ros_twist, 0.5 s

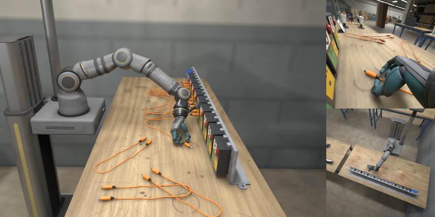R 569 -230 866, 39 -42 -82, -76 -65 -3, 12, tips 14 21 91, 15 54 92, 5 36 62. Base. Camera 444 -1153 1422, 3 92 -40, 100 -3 3

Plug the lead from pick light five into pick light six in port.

twist: {linear: {x: 0.001, y: -0.001, z: -0.012}, angular: {x: 0.00, y: 0.00, z: 0.00}}
gripper: {position: 0.001}
thumb: {thumb_x: 0.000, thumb_y: 0.014, thumb_z: -0.001}
index: {index_x: 0.001, index_y: -0.014, index_z: -0.001}
middle: {middle_x: 0.000, middle_y: 0.000, middle_z: 0.000}
cmd_vel: {linear: {x: 0.000, y: 0.000}, angular: {z: 0.000}}
